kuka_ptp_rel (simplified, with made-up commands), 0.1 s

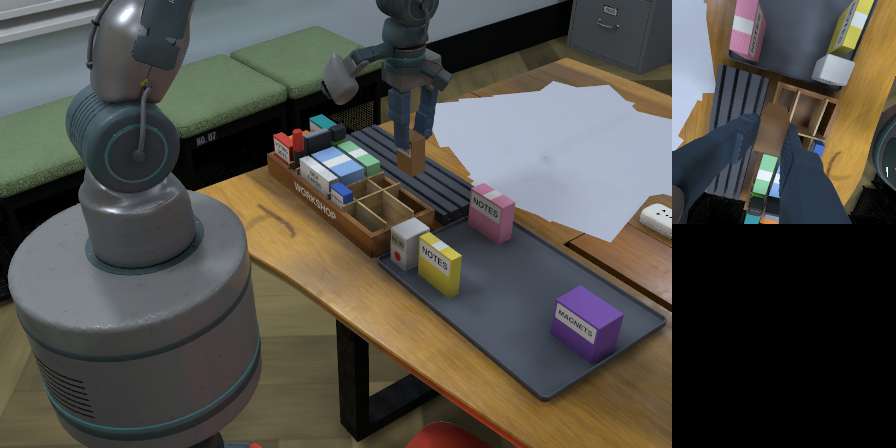R joints 24 24 116 0 40 -92, 463 -190 934, 0 0 -100, -93 36 0, 30. Torso joints 162. Base. Camera -513 -756 1556, 66 48 -58, 57 -82 -3

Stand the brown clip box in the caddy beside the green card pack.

PTP_REL {A1 -1.72, A2 0.71, A3 0.74, A4 0.02, A5 -1.46, A6 1.70}
GRIP(26.3)
